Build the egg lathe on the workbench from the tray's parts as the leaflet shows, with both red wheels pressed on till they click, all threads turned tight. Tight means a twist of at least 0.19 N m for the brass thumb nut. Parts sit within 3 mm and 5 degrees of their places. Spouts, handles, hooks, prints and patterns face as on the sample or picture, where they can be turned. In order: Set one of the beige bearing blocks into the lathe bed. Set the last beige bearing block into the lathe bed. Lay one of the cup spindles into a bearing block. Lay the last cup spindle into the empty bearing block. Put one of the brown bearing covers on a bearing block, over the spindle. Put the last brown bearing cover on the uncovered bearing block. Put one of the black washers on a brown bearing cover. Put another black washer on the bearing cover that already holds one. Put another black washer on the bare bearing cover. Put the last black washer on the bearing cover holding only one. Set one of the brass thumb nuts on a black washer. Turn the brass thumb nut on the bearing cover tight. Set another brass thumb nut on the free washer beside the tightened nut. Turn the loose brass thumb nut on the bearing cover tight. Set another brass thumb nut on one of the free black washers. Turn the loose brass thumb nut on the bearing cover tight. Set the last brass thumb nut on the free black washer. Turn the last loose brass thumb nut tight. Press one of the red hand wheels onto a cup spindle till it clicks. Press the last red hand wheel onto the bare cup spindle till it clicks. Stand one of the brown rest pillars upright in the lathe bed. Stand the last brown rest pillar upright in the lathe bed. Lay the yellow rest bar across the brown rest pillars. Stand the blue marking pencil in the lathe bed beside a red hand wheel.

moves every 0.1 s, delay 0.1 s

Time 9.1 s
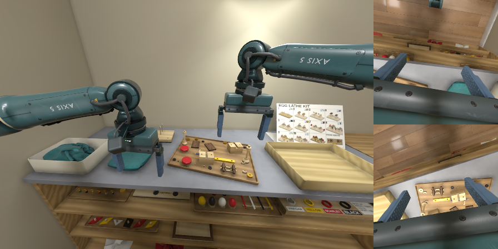C524 R541548334500600500401500516110e590505279 L466568318501600499401501515110e395524296 E509524

hold
R500497500 L500497500
R500491500e500491500 L500491500e500491500
R500485500e500484500 L500485500e500484500
R500485500e501483500 L500485500e500483500
R500491500e500490500 L500491500e500491500
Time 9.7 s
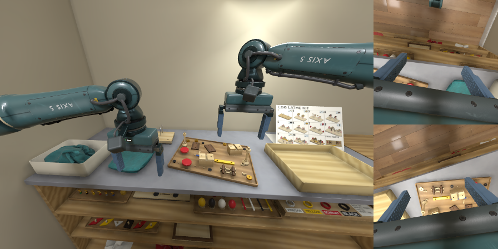C524 R541547334500600500401500516110e590506279 L466568318501600499401501515110e395525296 E509524

hold
hold
L500500500
B501502495
B502506486
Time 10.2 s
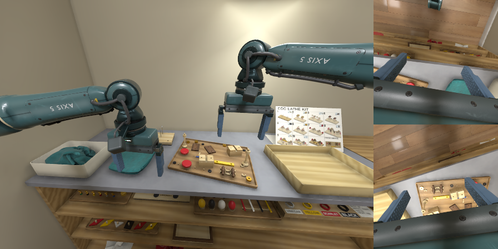C524 R541547334500600500401500516110e590505279 L466568318500600499401501515110e395524296 E509524

B503510477
B505514468
B507517459
B508520451
B509523444
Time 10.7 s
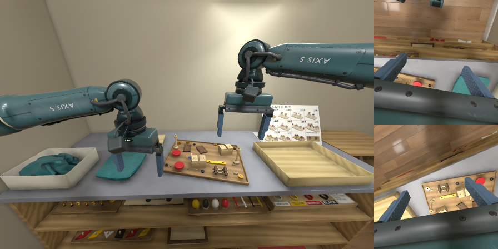C524 R541547334500600500401500516110e589505280 L466568318500600499401501515110e395524294 E509524

B510526438
B511528432
B512530427
B514532423
B514533420
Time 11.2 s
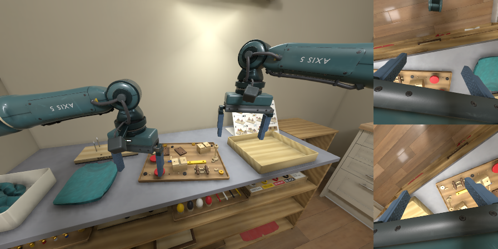C524 R541547334500600500401500516110e589505281 L466568318500600499401501515110e394524292 E509524

B514534417
B514534416
B515534417
B515533419
B514533420
